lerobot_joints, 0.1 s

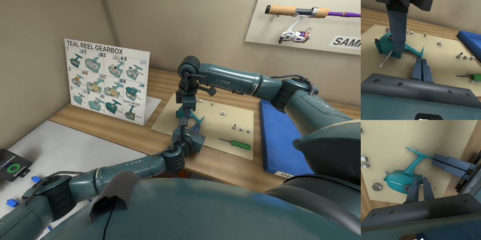R joints 67 42 -70 99 -107 96 160, 472 -194 55, 0 0 -100, -96 30 0, 13. L joints 47 4 -92 95 -16 -48 -109, 412 -216 29, 64 -69 -34, -74 -68 0, 2. Torso joints 352. Base. Head -20 49. Camera 103 -27 477, 62 -23 -75, -35 -94 0
{"right_j1.pos": 66.8, "right_j2.pos": 41.8, "right_j3.pos": -70.4, "right_j4.pos": 98.7, "right_j5.pos": -106.5, "right_j6.pos": 95.9, "right_j7.pos": 160.3, "right_grip.pos": 11, "left_j1.pos": 46.9, "left_j2.pos": 3.6, "left_j3.pos": -91.7, "left_j4.pos": 94.9, "left_j5.pos": -16.2, "left_j6.pos": -48.0, "left_j7.pos": -108.7, "left_grip.pos": 2, "t1.pos": 351.9, "forward.pos": 0.0, "left.pos": 0.0, "turn_left.pos": 0.0, "pan.pos": -20.3, "tilt.pos": 48.6}

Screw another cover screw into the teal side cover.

{"right_j1.pos": 67.0, "right_j2.pos": 41.9, "right_j3.pos": -70.3, "right_j4.pos": 98.8, "right_j5.pos": -106.2, "right_j6.pos": 96.1, "right_j7.pos": 159.7, "right_grip.pos": 11, "left_j1.pos": 46.9, "left_j2.pos": 3.5, "left_j3.pos": -91.7, "left_j4.pos": 94.9, "left_j5.pos": -16.2, "left_j6.pos": -48.0, "left_j7.pos": -108.7, "left_grip.pos": 3, "t1.pos": 352.0, "forward.pos": 0.0, "left.pos": -0.1, "turn_left.pos": 0.0, "pan.pos": -20.3, "tilt.pos": 48.6}
